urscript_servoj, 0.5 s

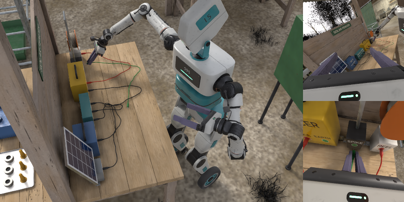R joints 32 103 -66 83 -70 22 -3, 405 -719 55, 55 -21 -80, -36 -93 0, 12. L joints 28 40 33 121 -63 90 -36, 377 235 424, 38 -92 -11, -89 -33 -32, 128. Torso joints 361. Base. Camera 1057 928 1592, -39 -54 -75, -81 59 0
servoj([0.5526, 1.7979, -1.1543, 1.4450, -1.2250, 0.3916, -0.0525]) # right
rq_move(232) # right
servoj([0.4953, 0.7006, 0.5725, 2.1078, -1.1048, 1.5792, -0.6229]) # left
rq_move(0) # left
set_torso([0.361])
set_base([0.000, 0.000, 0.0000])

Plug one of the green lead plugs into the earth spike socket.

servoj([0.5520, 1.7793, -1.1340, 1.4229, -1.2378, 0.4105, -0.0508]) # right
rq_move(255) # right
set_base([0.000, 0.000, 0.0004])
